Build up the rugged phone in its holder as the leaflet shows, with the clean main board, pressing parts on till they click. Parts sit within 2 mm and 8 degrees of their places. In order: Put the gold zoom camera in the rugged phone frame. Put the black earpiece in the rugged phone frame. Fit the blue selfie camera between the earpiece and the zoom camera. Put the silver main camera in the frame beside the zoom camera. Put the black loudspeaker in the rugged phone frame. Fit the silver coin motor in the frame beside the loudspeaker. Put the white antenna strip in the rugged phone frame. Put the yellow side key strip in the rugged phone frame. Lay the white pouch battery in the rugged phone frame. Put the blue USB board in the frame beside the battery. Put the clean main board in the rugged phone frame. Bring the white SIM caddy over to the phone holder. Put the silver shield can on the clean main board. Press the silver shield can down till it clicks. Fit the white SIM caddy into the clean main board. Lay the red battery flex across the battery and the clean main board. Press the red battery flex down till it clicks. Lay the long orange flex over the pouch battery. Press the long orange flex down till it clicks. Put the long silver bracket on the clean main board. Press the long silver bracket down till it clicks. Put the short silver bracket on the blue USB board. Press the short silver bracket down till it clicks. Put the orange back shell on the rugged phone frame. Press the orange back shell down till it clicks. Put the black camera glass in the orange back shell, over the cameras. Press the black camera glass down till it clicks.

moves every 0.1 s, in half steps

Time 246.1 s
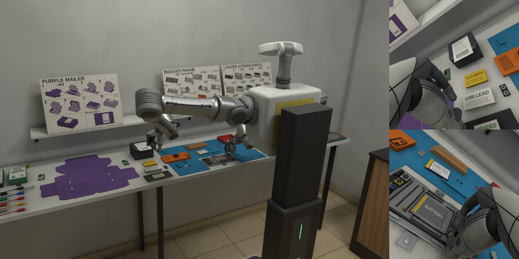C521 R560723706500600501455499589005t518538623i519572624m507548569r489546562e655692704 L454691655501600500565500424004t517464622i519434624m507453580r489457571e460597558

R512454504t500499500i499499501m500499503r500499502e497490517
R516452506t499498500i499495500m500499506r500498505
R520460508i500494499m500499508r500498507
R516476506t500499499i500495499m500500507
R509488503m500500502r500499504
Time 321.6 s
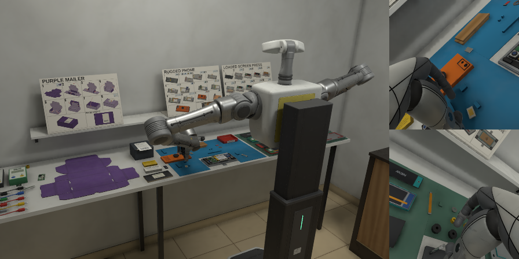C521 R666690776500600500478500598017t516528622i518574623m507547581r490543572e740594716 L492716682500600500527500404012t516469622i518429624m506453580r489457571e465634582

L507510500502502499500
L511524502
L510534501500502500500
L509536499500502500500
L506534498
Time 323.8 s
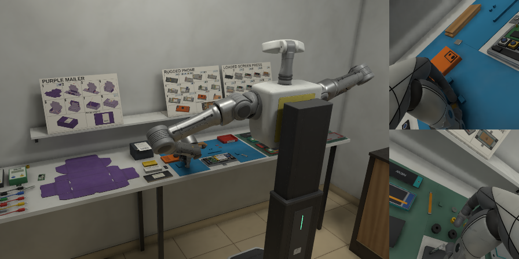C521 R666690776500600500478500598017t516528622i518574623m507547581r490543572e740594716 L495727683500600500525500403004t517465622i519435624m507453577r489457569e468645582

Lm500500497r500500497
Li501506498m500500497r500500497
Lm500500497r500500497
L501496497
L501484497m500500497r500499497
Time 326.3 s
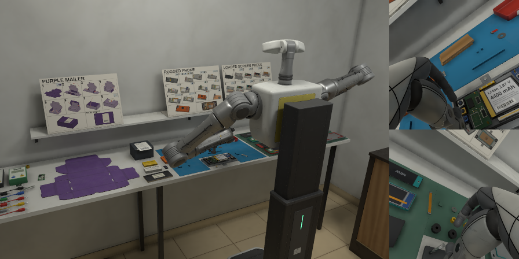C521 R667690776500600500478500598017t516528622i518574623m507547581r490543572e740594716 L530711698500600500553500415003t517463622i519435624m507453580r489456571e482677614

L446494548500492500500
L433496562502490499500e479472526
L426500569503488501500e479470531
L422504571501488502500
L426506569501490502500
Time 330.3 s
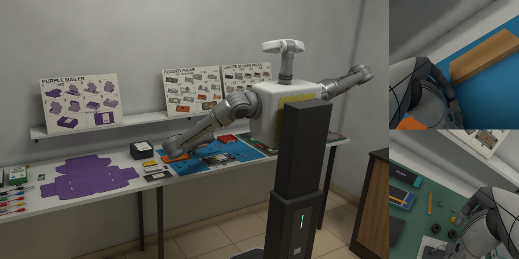C521 R667690776500600500478500598017t516528622i518574623m507547581r490543572e740594716 L501727729500600500562500421015t516471622i518427624m507453580r489456571e480674627

L499500498t501495500
Lt501495500i501506500
Lt501495500i501506500
Lt500498500i500502499
Lt501495498i501504497m500500498r500500499
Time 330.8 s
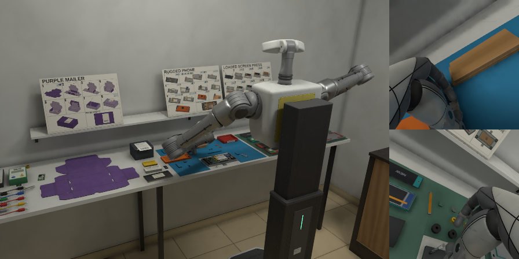C521 R667690776500600500478500598017t516528622i518574623m507547581r490543572e740594716 L501727729500600500562500421007t517467623i518433625m507453580r489456571e480674627

Lt501494498i501505497m500500496r500500497
Lt501493498i501507498
Lm500500497r500500497
Lm500500497r500500497
Lm500500497r500500497
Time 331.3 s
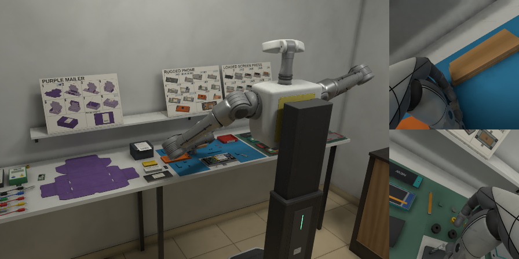C521 R667690776500600500478500598017t516528622i518574623m507547581r490543572e740594716 L501727729500600500562500421007t517467623i518433625m507453576r489456567e480674627

Lm500500497r500500497
L499496496m500500497r500499497
L499480496e489488505
L504460492m500499498r500499498
L526448473500504500500
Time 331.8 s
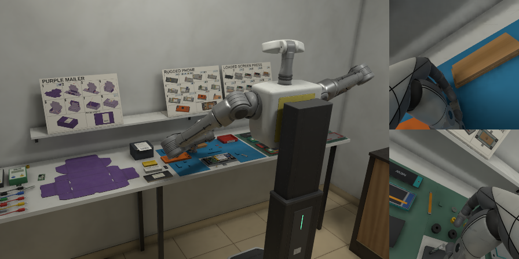C521 R666690776500600500478500598017t516528622i518574623m507547581r490543572e740594716 L502723728500600500562500421007t517467623i518433625m507453571r489455563e479672627

L549446448500506500500
L571456426500508500500
L585468415499510498500e506510472
L584480417497510499500e509514474
L572488428497508499500e514518481
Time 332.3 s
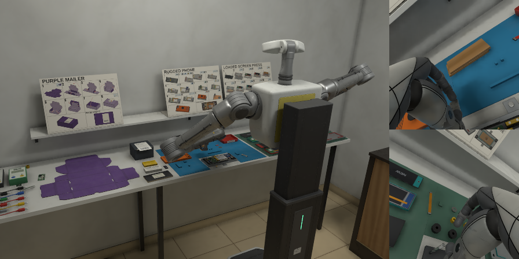C521 R667690776500600500478500598017t516528622i518574623m507547581r490543572e740594716 L520713711500600501556501417008t517467623i518433625m507452570r489455562e479674620

L554494445497506499500
L538496460497506499500
L520496479
hold
hold
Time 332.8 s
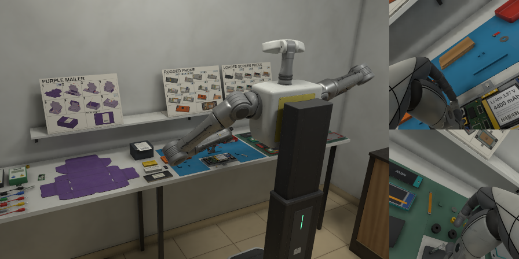C521 R667690776500600500478500598017t516528622i518574623m507547581r490543572e740594716 L528712702500600500553500415008t517467623i518433625m507452570r489455562e481677617

hold
L504510499
L509522503
L509532503500498500500
L507534503
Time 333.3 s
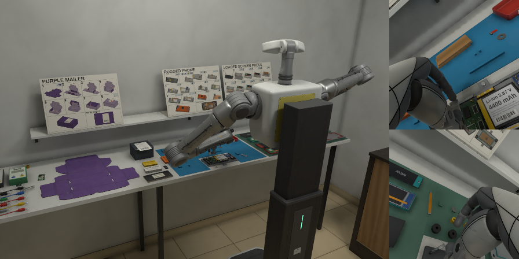C521 R667690776500600500478500598017t516528622i518574623m507547581r490543572e740594716 L530716703500600499553500415008t517467623i518433625m507452570r489455562e483679618

L506532501
L502526499e503504493
L501520497502500499500e499500496
L498514497
L497508499
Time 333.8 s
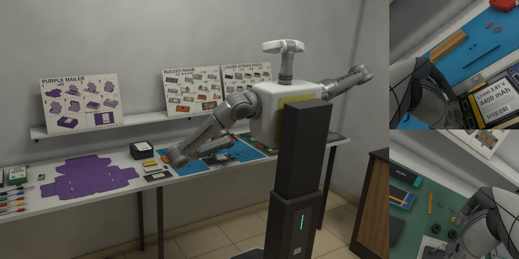C521 R667690776500600500478500598017t516528622i518574623m507547581r490543572e740594716 L531722704500600500553500415008t517467623i518433625m507452570r489455562e485681616

L497502499
hold
L498500497
hold
L498500494
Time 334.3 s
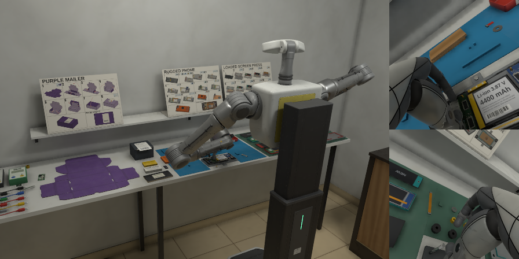C521 R667690776500600500478500598017t516528622i518574623m507547581r490543572e740594716 L530723704500600500553500415008t517467623i518433625m507452570r489455562e485681616

L501500494
L502500496
hold
L502500499
L501500502
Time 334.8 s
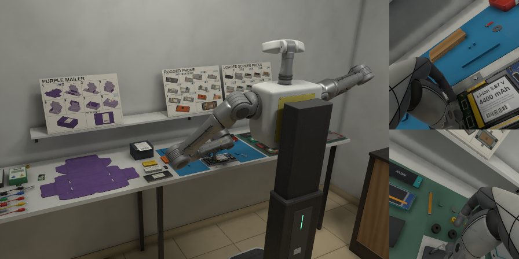C521 R666690776500600500478500598017t516528622i518574623m507547581r490543572e740594716 L531723704500600500553500415008t517467623i518433625m507452570r489455562e485681616

hold
L497498499
hold
L498500497
hold
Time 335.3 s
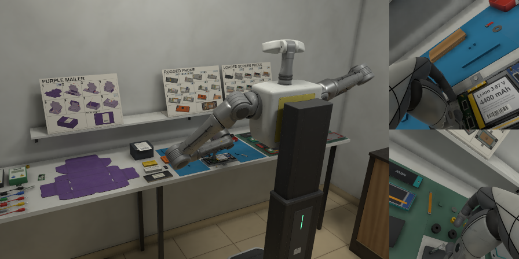C521 R667690776500600500478500598017t516528622i518574623m507547581r490543572e740594716 L531723704500600500553500415008t517467623i518433625m507452570r489455562e485681616

hold
hold
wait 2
L498502497
hold
hold
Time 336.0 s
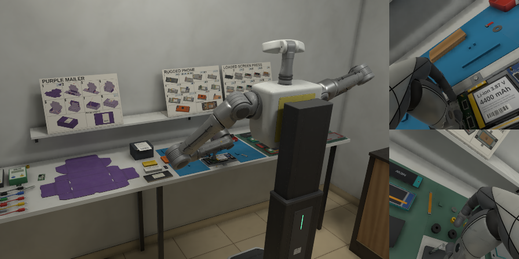C521 R667690776500600500478500598017t516528622i518574623m507547581r490543572e740594716 L531723704500600500553500415008t517467623i518433625m507452570r489455562e485681616

Lt501495498i500504498m500500499r500499500
Lt500498499i500502499m500500499
Lt500501500i500499500m500500501r500501500
L498500497m500500501r500501500
Lt500501500i500498500
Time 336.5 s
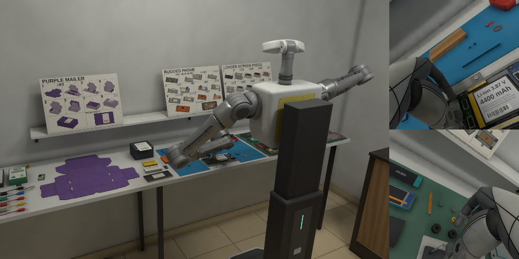C521 R667690776500600500478500598017t516528622i518574623m507547581r490543572e740594716 L530723704500600500553500415009t517468623i518432624m507452571r489455562e485681616

L499494498t500502500
L499490498i500498500
L501488497t500500499m500501503r500501503
L501488497t500499500m500501506r500501506
Lt500498500i500501500m500500506r500501506
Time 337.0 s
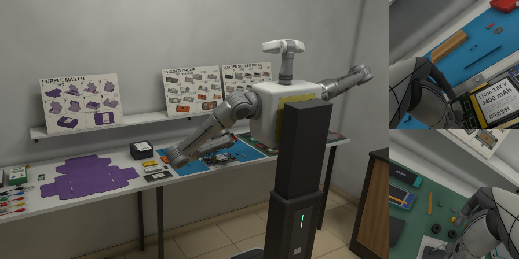C521 R667690776500600500478500598017t516528622i518574623m507547581r490543572e740594716 L530721704500600500553500415010t517468622i518430625m507453575r489456566e485681616

L499496498i500501499m500500505r500500505
Lm500500504r500500503
Lr500500502
Lt500498500i500502500r500500502
L498500497t501494500i500505500
L497502495
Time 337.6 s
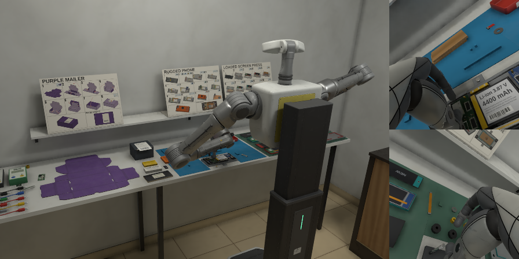C521 R667690776500600500478500598017t516528622i518574623m507547581r490543572e740594716 L530721704500600500553500415007t517466623i518432624m507453580r489457571e485681616

L496502493t501494500i501505500
L496502493t501494500i501505500
L494502494t501494500i501505500
L494502494t501494500i500505500
L497506495i500505500
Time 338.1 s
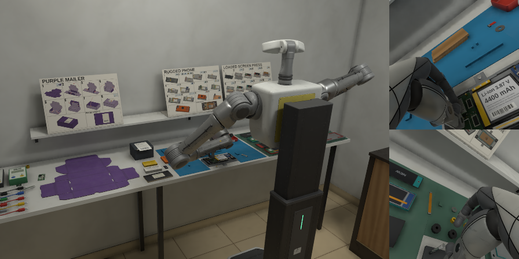C521 R667690776500600500478500598017t516528622i518574623m507547581r490543572e740594716 L529722703500600500553500415000t519456623i519440624m507453580r489457572e484680614

L499510496t500498499i500502499
L501514497t501495498i501505498m500500499r500500498
L499520496t501496498i501504498m500500497r500500497
L499524496t501495499i501505499m500500496r500500497
L501526494t501494499i501505499r500500497e502502499
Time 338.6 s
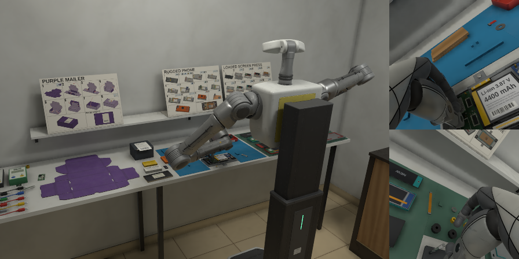C521 R667690776500600500478500598017t516528622i518574623m507547581r490543572e740594716 L529723703500600501554501416000t519454621i520442622m507453577r489456569e484680613

L501526494498500501500m500500497r500500497
L501524494m500500497r500500497
L501516494m500500497r500500497
L501506494m500500497r500499497
L501500494
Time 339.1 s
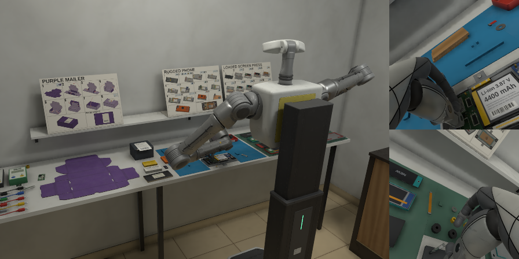C521 R667690776500600500478500598017t516528622i518574623m507547581r490543572e740595716 L529723703500600501554501416000t519454622i520442623m507453572r489456564e484680614

L501498494m500499498r500499498
Lm500499498r500499499
hold
L501500497
hold
